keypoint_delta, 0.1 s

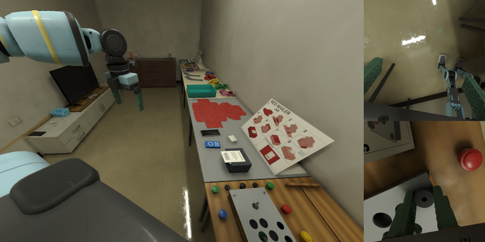R 254 577 12, 0 100 -1, -99 0 13, 24. L -211 234 434, 0 100 0, 89 0 -45, 110. Base. Camera 648, 0 59 81, 100 0 0

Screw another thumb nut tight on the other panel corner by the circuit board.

R500500500490500489509500511 L500500500 B500500500
